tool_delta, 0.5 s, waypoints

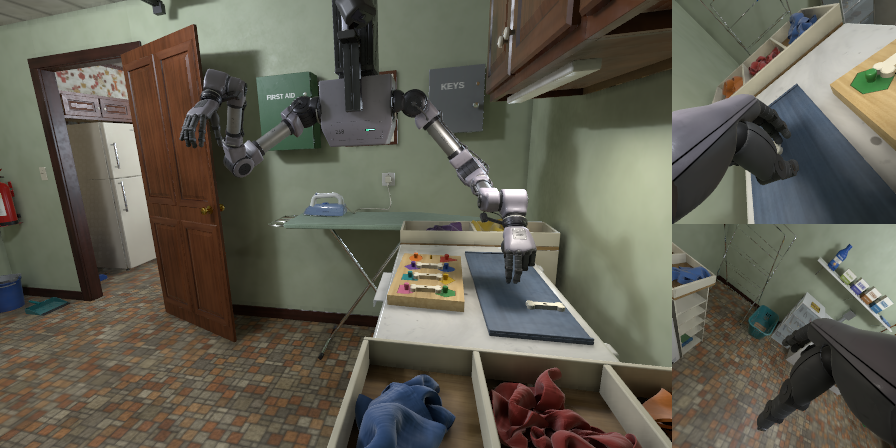R -395 -28 1097, 0 100 0, -25 0 -97, 96, tips 15 -12 123, 26 105 124, 5 106 125, -16 106 122, -40 102 103. L 474 382 910, -1 100 -1, 28 1 96, 33, tips 15 -23 124, 23 -71 125, 5 -71 125, -11 -40 66, -27 -38 59. Base. Camera 460, -1 22 97, 100 5 0

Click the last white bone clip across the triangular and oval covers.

R500500500 L422448531499499498501t500501500i500500499m500500500r500500500l500500499 B500500500
